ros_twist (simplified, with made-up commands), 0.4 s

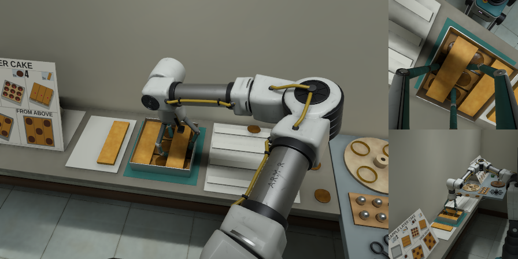R 575 -71 838, 0 -1 -100, 5 100 -1, 80, tips 0 -48 200, 39 24 199, -40 24 199. Base. Camera 8 -210 1610, 64 9 -77, 11 -99 -2

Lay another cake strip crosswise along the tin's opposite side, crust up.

twist: {linear: {x: -0.001, y: 0.000, z: 0.005}, angular: {x: -0.16, y: 0.01, z: 0.00}}
gripper: {position: 0.083}
thumb: {thumb_x: 0.000, thumb_y: 0.000, thumb_z: 0.000}
index: {index_x: 0.000, index_y: 0.000, index_z: 0.000}
middle: {middle_x: -0.002, middle_y: 0.000, middle_z: 0.003}
cmd_vel: {linear: {x: 0.000, y: 0.000}, angular: {z: 0.000}}
